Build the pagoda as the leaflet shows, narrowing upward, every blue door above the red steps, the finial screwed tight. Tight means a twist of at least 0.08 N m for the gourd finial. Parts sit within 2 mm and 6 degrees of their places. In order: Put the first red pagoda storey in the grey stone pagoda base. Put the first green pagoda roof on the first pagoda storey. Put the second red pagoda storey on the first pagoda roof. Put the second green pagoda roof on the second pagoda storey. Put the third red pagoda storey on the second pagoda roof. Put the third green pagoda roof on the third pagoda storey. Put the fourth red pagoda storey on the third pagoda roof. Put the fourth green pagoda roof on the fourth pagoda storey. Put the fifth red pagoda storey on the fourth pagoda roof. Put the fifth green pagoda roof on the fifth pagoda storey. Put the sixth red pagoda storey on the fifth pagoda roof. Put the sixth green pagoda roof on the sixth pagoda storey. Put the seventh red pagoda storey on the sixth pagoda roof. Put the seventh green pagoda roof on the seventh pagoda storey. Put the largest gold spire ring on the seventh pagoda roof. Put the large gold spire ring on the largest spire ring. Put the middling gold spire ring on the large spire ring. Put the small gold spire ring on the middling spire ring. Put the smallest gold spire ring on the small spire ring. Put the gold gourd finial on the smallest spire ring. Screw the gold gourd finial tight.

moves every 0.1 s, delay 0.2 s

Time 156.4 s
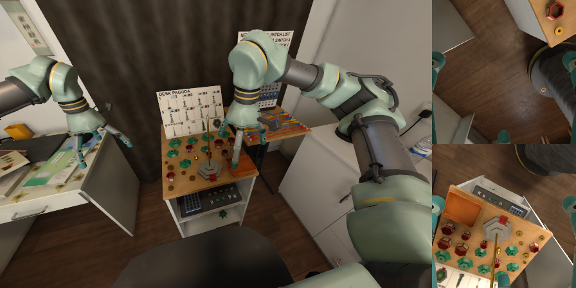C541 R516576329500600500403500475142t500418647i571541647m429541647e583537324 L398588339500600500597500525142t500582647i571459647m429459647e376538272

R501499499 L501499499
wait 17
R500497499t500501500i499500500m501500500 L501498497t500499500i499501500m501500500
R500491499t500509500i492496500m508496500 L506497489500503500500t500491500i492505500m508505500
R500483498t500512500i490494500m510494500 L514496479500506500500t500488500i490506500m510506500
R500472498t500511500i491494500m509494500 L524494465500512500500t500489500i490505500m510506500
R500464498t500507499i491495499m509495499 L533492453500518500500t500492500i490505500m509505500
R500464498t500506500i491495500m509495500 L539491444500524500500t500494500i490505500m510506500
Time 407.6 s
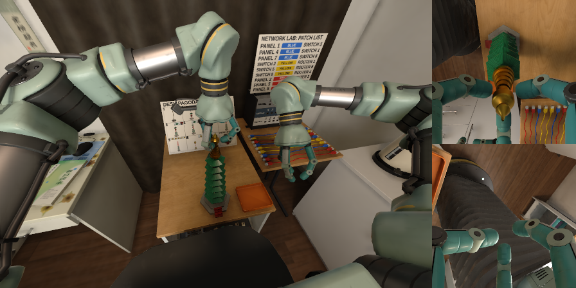C541 R556589311513580442517440421023t500484633i518510647m482511646e608536307 L497570325501600500429501570030t500523632i521489633m480488632e433525300

L499498498500429500500
L499498499500441500500
L499499498500463500500
hold
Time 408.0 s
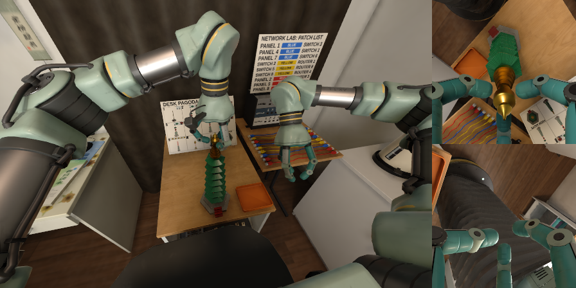C541 R556589311513580442517441421023t500484633i518510647m482511646e608536307 L497569325501600500401501484030t500523632i521489633m480488632e433530301

hold
hold
hold
L499498499500501500500t500495500i495502499m504503500
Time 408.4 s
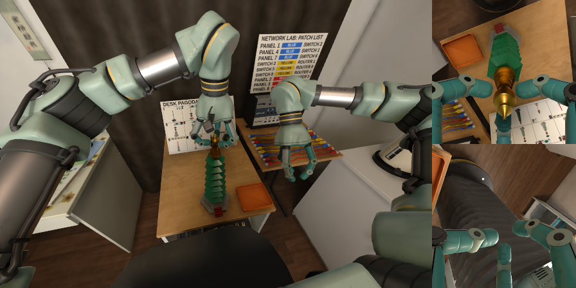C541 R556589311513580442517441421023t500484633i518510647m482511646e608536307 L497569325501600500407501462030t500523632i521489633m480488632e434531302

L499498499500503500500
L499498499500508500500t500496500i495502500m504503500
L499499498501517500500t500501500i496502500m504502500
L499499498501534500500t500500499i499501499m501500499e499497499
L499499498501550500500t500498498i497502497m504502497
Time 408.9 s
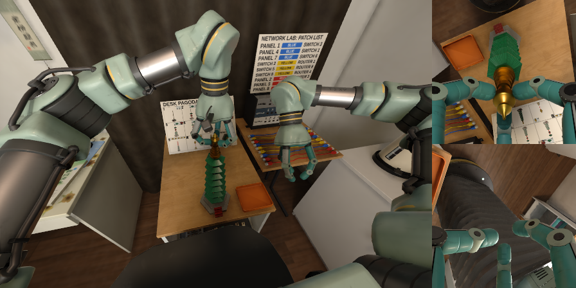C541 R556589311513580442517441421023t500484633i518510647m482511646e608536308 L497569325500600500405500470022t500520633i516490633m484491633e434530301

L499499498500561500500t500495498i495504496m506503496
L499499499500565500500t500495498i494504496m507503496
L499499499500567500500
L499499499500567500500
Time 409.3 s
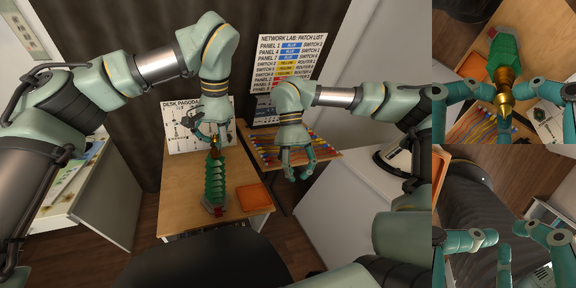C541 R556589311513580442517440421023t500484633i518510647m482511646e607536307 L497570325500600500405500532020t500519632i515491632m485492632e433527300

L499498499501567499500i495505496e499492497
L499498499500566499500
L498499499500566499500
L499499499501566500500
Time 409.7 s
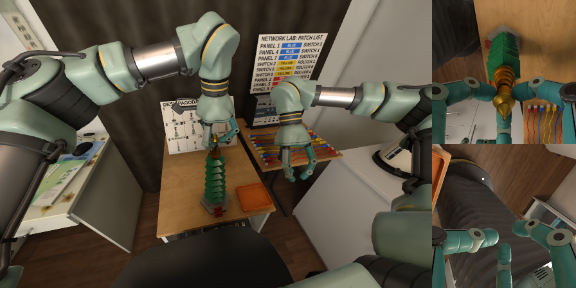C541 R556589311513580442517441421023t500484633i518510647m482511646e607536308 L497570325501600500447500585020t500518632i516491632m485491632e432524299

L499499499501567500500
L499498499501567500500
L499498499500567500500e502494498
L499498499500566500500
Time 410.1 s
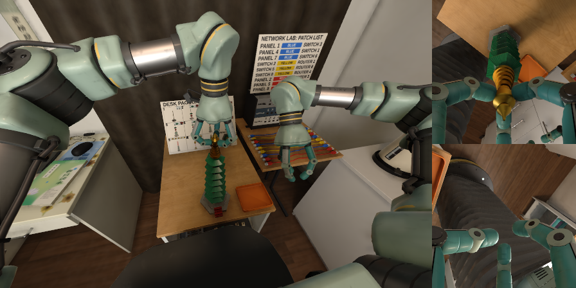C541 R556589311513580442517441421023t500484633i518510647m482511646e607536308 L497570325501600500531500595020t500518632i516491632m485491632e432520298

L499499499500566500500
L499499499500567499500
L499499499500567499500
L499498499500567499500
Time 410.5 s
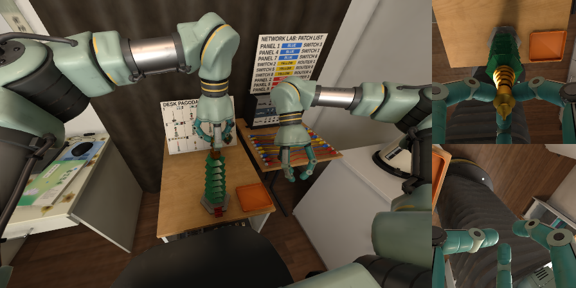C541 R556589311513580442517441421023t500484633i518510647m482511646e607536308 L497570325500600499589500546020t500518632i515491632m485491632e433518297

L499498499501566500500
L499498499501566500500
L500499499501567500500e503498499
L500498499500567500500
